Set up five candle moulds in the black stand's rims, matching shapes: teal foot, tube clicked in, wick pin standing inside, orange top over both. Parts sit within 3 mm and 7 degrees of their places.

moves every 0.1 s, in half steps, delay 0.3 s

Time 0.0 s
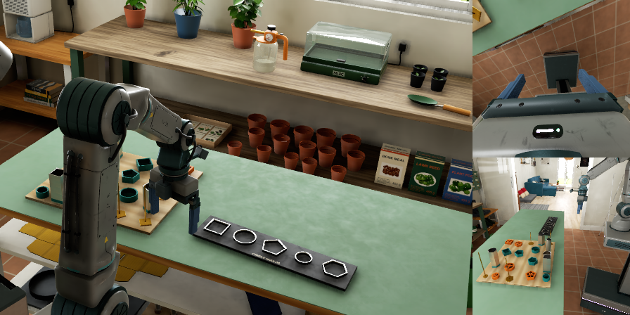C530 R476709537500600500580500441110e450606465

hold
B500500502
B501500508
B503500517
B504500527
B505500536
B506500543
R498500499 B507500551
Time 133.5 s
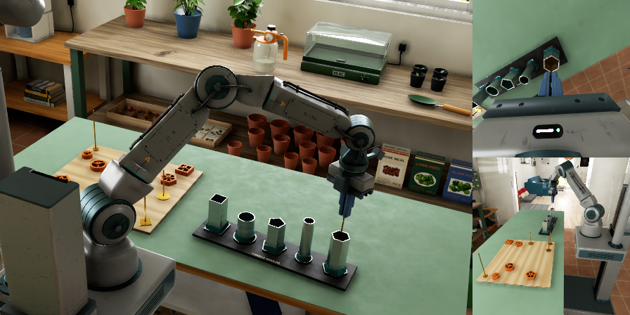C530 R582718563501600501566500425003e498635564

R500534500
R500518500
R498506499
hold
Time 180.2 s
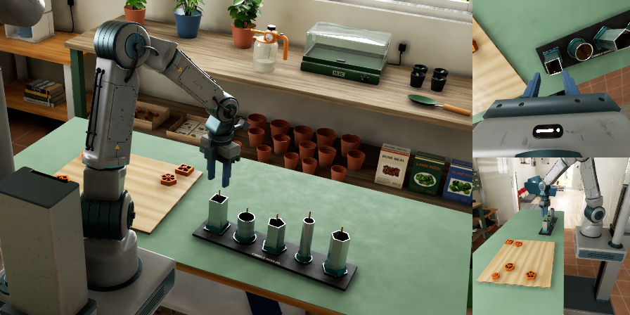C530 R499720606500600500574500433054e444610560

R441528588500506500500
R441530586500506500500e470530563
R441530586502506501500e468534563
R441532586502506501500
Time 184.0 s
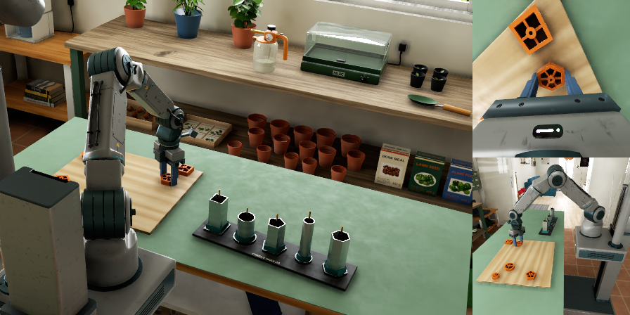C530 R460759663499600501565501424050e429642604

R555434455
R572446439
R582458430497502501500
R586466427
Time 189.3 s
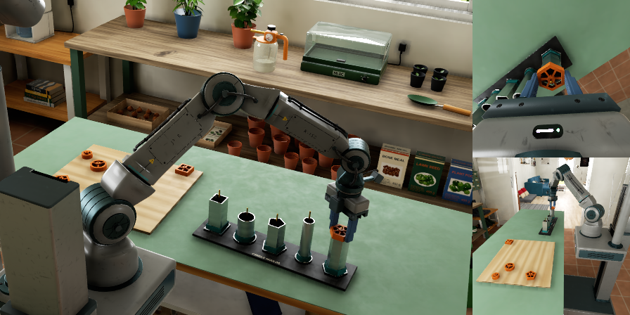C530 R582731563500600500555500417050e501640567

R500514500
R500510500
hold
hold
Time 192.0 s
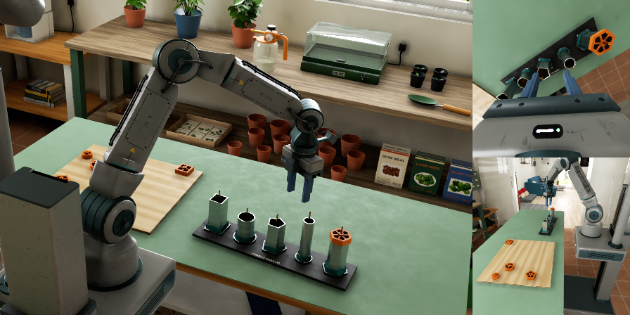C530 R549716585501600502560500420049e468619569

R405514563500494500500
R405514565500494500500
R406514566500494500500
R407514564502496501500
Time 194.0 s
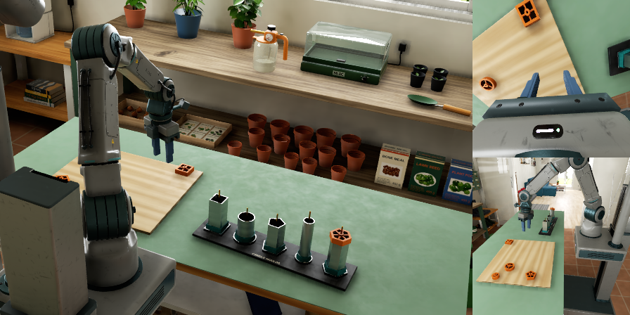C530 R452730651505600505573500432049e423622581

R405514565503496499500
R406514566502494501500
R406514566502494501500
R406514566502494501500
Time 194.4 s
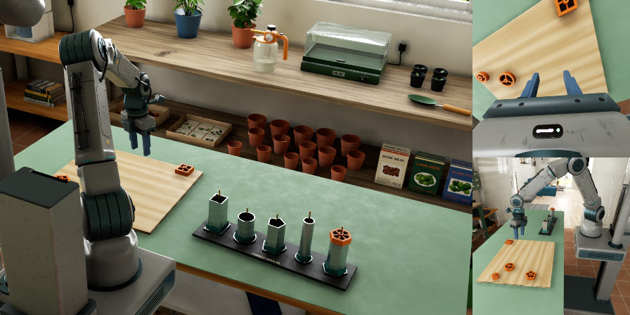C530 R433733664505600506575500434049e414629588

R405514565503496499500
R405514563503496499500e455564536
R405516563503494499500e458570539
R409518565e466576540
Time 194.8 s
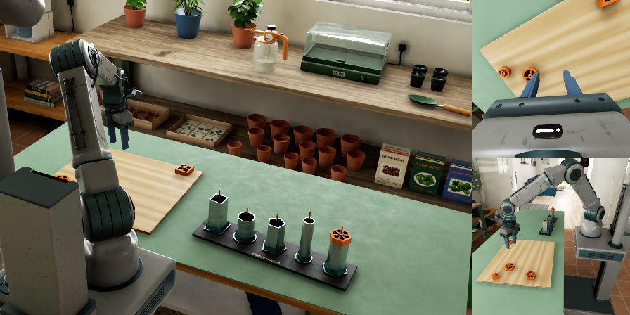C530 R414736677505600507578500437049e406640595

R415522560502496501500e474582543
R431536548502496501500
R452548532
R476548516
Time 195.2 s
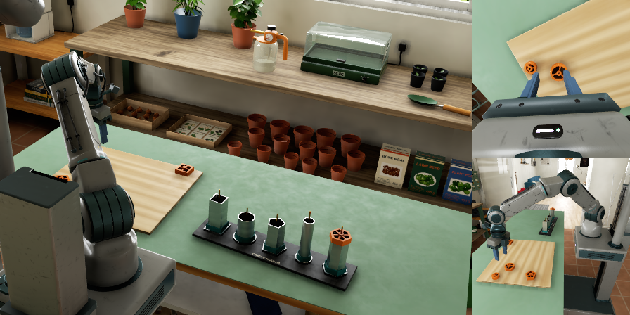C530 R394739690506600508579500439049e399655603

R493540506
R500522500
R502508501
hold
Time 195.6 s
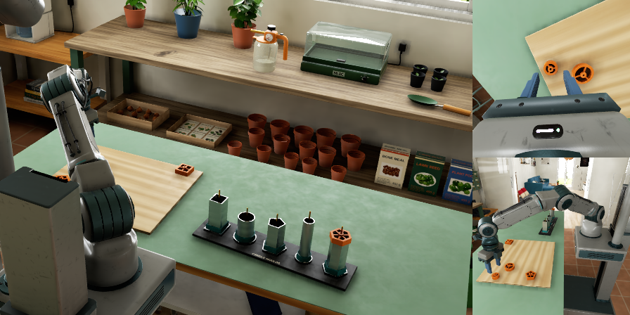C530 R386748696506600508580500441049e397666608

hold
R502514501
R504526502500498500500
R504538502
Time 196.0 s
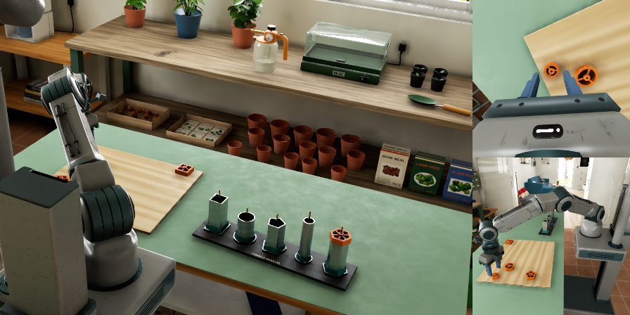C530 R386750696505599509581501441049e397666608

R504536502
R503530499
R501522498
R500512500
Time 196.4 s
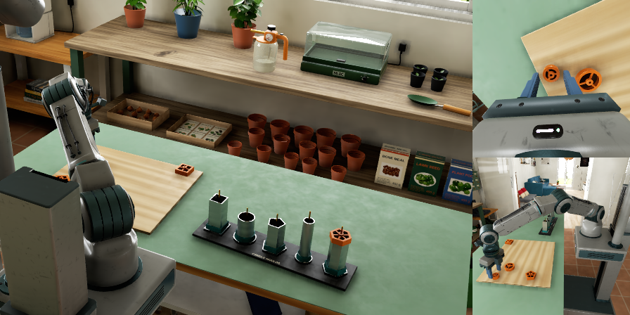C530 R386756696505599509581501441049e397669609

R500504500500500500460
R500500500500500500460
R500498500500500500464
R500498500
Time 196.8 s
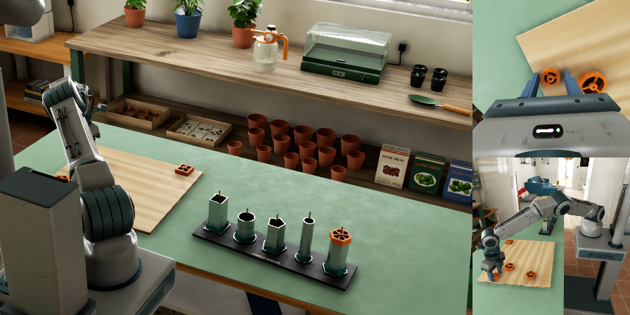C530 R386759696505599509581501441036e397671610

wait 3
R501480498
R506460496
R518438488
R537434474
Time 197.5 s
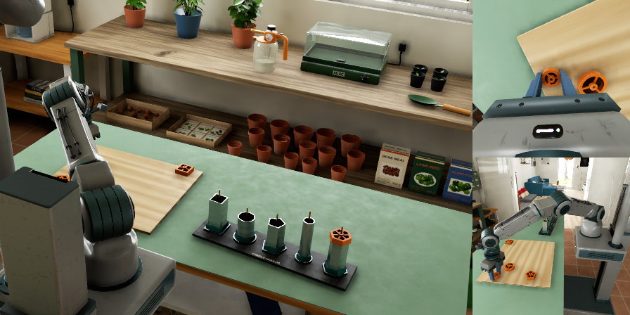C530 R386758696505599508581501441036e397670609

R560438458
R580452442
R592466434
R597476431
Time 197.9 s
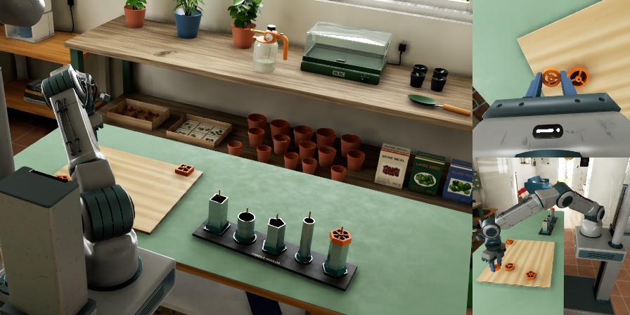C530 R393746691505599509581501441036e399656604

R597480431e534434460
R597480431e533440462
R595480431
R597480431
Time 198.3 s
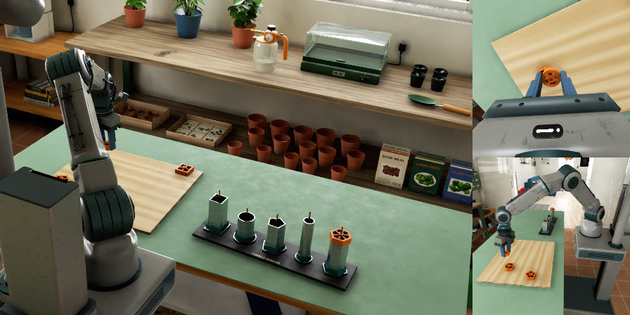C530 R413740678505599509581501441036e406640595

R597480431
R594480432
R594480432
R597480431
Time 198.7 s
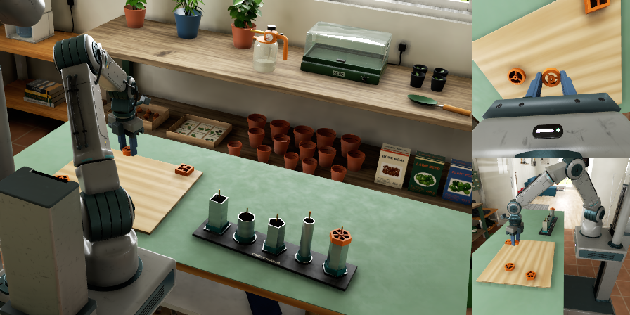C530 R432736664505599509581501441036e415628587

R597480431
R595480431498502499500
R594480432
R596480433
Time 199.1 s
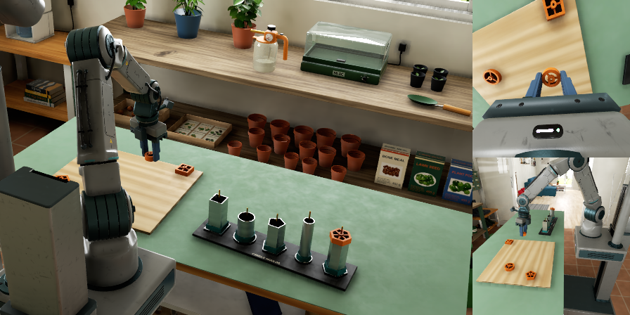C530 R452732650505599509581501441036e426620579

R597480431
R597480431e535482467
R594480432
R594480432
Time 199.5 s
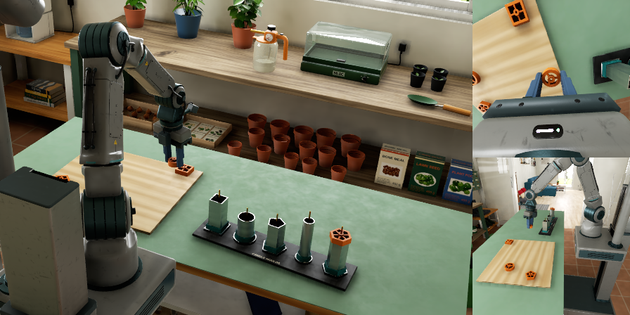C530 R472728636506599509581501441036e435615571

R597482431
R597482431
R596480433
R594480432
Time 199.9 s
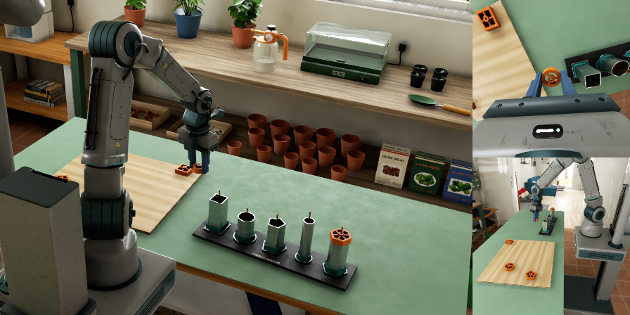C530 R491724622505599508581501441036e442612565

R596480433
R596480433
R597482431
R597482431
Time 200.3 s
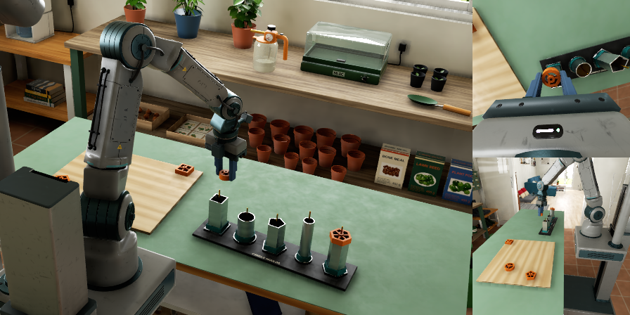C530 R511720609506599509581501441036e450611561

R597482431e538510507
R594480432
R594480432
R597482431
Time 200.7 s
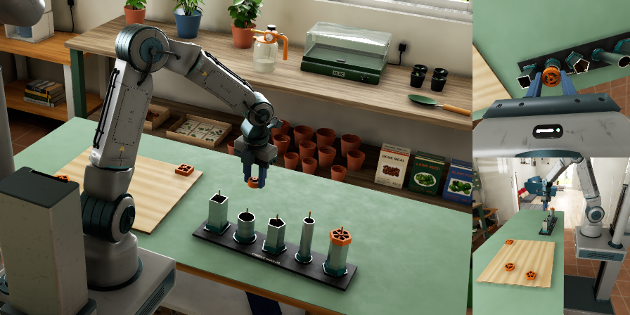C530 R531716595506599508581501441036e458613561

R596484433
R590490437
R573506448
R553522461501500498500
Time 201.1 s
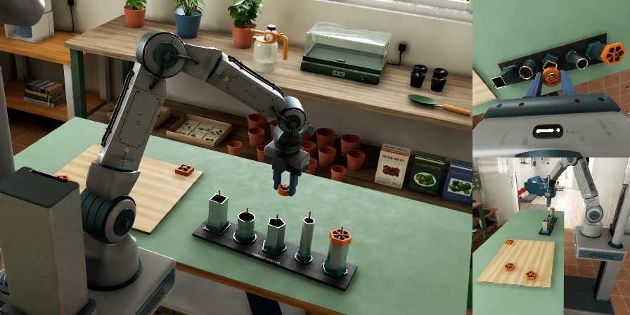C530 R550713581505600508581501441036e469616562

R530534480
R512534492
R503524499
hold
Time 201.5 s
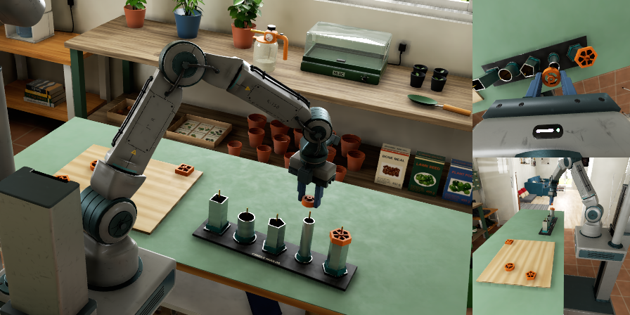C530 R562716573506599509581500441036e479621562

hold
hold
hold
hold
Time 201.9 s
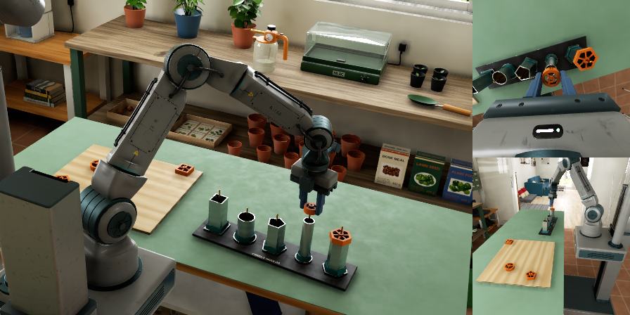C530 R562719572506599508581500441036e480622563

R499504502
R501508503
R501512503
R500510500
R498510499
R500510500
R500512500
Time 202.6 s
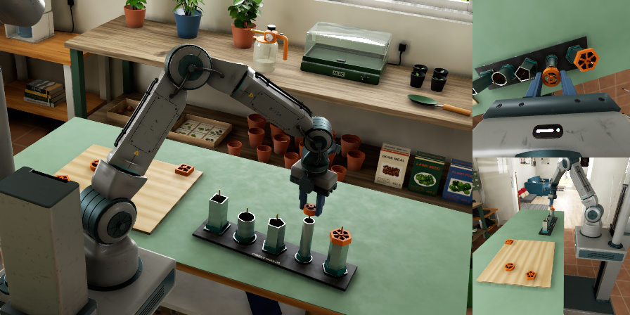C530 R563721573506599508581500441036e481622563

R500512500
R500510500e501506509
R500510500
R500510500
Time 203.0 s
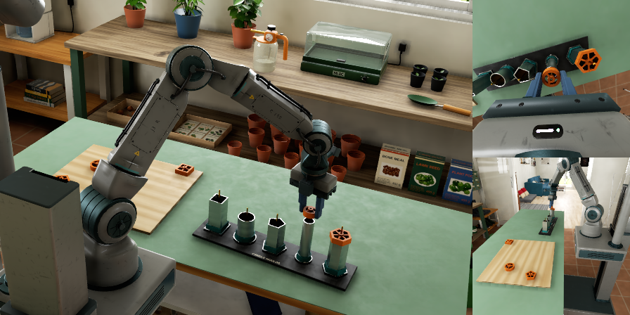C530 R562723573506599509581500441036e482623564

R500510500
R500510500
R500512500
R500512500
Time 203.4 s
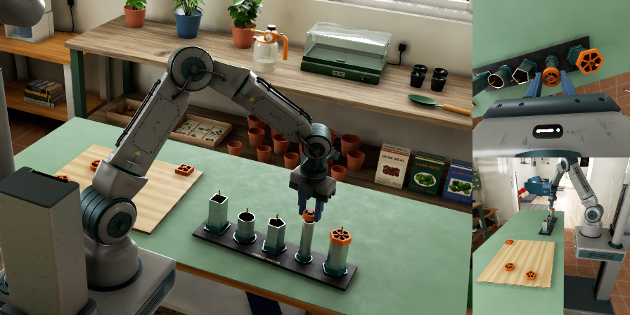C530 R563725573506599508581500441036e482624565

R500510500
R500510500
R498512499
R498512499
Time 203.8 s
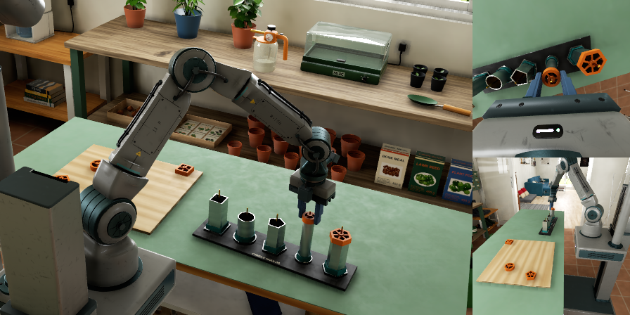C530 R563727573506599509581500441036e483625566

R500510500
hold
hold
R500502500
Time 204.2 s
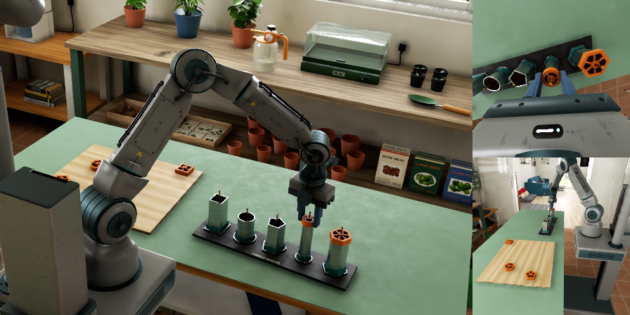C530 R562730573506599508581500441036e484626566

hold
R500502500500500500510
hold
R500500500
hold
R500496500
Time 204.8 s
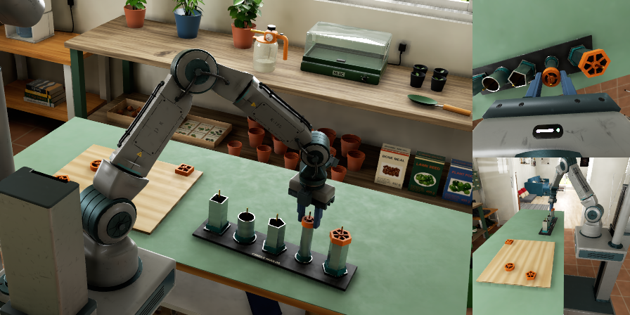C530 R562730573506599508581500441046e484626566

hold
hold
hold
hold
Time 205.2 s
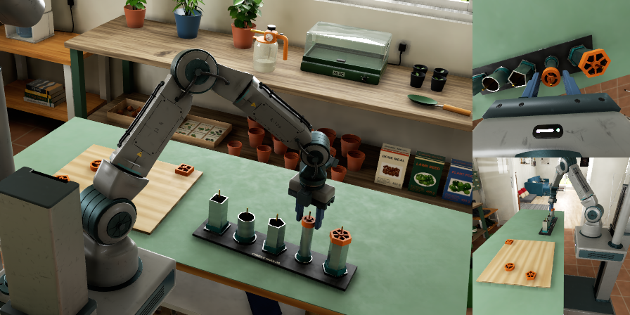C530 R562730573506599508581500441046e484625566

R500482500
R497462501
R490442504
R477434510500502500521
R452440522
R430456530498502499500
